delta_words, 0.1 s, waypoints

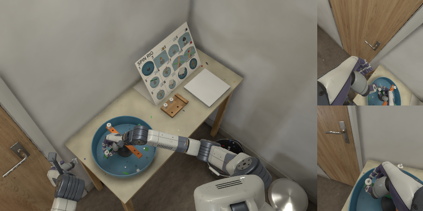R -244 1333 552, -41 81 -42, -74 -2 68, 6, tips 14 31 124, 16 60 125, 7 45 62, -10 43 56, -22 42 51. L -326 1027 387, 17 64 75, 89 -42 15, 40, tips 15 -19 124, 21 -74 125, 4 -75 125, -12 -75 122, -28 -77 109. Camera 1470, 0 85 52, 100 0 0

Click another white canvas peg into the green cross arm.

R right 1 down 11 near 2 tipaway 1 tipleft 1 close 6t504536484i507466482m500500501r499499500l500500500 L right 1 near 1 close 1t500500500i500501500l500500500
